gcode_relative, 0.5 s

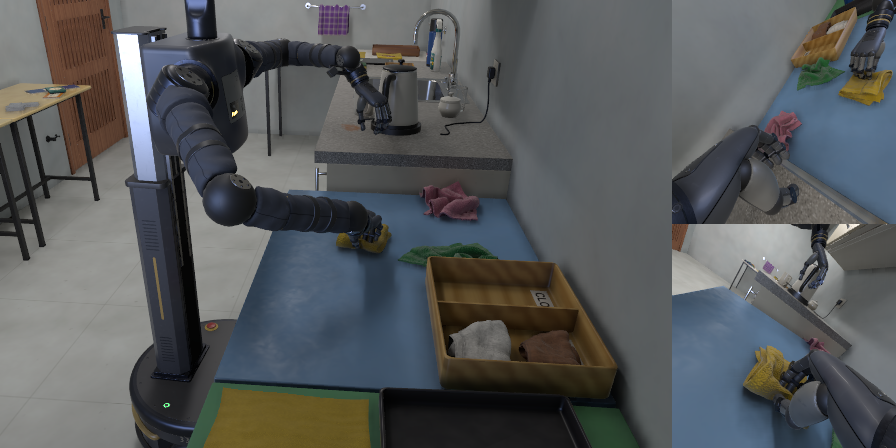R 459 -95 22, 2 35 -94, 14 93 35, 7, tips 17 40 121, 21 62 125, 4 62 124, -13 59 122, -27 60 109. L 448 301 212, -1 0 -100, -86 51 1, 36, tips 14 -21 124, 21 -72 125, 4 -72 125, -13 -73 122, -28 -75 109. Base. Camera 558 -1333 670, -11 89 -43, 99 14 2

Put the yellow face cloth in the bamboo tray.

T1 G91 G1 X2.9 Y8.3 Z44.6 A-0.4 B0.2 C-1.3 S0.0
T1 M100 (thumb) 0.3 1.5 -0.1
T1 M100 (index) -0.1 -1.3 -0.2
T1 M100 (middle) 0.5 -2.1 -0.4
T1 M100 (ring) -0.1 -2.0 -0.2
T1 M100 (little) -0.1 -2.3 0.0
T2 G91 G1 X0.0 Y0.0 Z0.0 A0.0 B0.0 C0.0 S36.5
